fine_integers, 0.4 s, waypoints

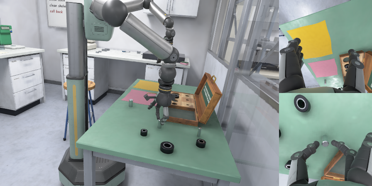R 393 -545 50, -1 4 -100, -21 98 4, 32, tips 0 -26 145, 23 103 129, 0 24 146, -23 103 129. L 571 169 204, 0 0 -100, 79 -61 0, 126, tips 0 76 145, 23 -74 147, 0 -74 147, -23 -74 147. Base. Camera 183 -1344 465, 11 94 -33, 99 -9 8
39286,-54548,5010,3259,-31179,-618,3238,0,-2641,14467,2303,10270,12914,0,2367,14623,-2303,10269,12915,57121,16926,20433,-28206,-13813,-47,12610,0,7571,14488,2303,-7408,14654,0,-7408,14654,-2303,-7407,14654,0,0,0

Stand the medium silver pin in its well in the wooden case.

39286,-54548,4610,3146,-31288,-528,1656,0,-1693,14531,2303,10255,12887,0,1460,14666,-2303,10255,12887,57101,16952,20478,-28195,-13845,-61,12610,0,7576,14485,2303,-7410,14652,0,-7410,14652,-2303,-7410,14652,18,10,0
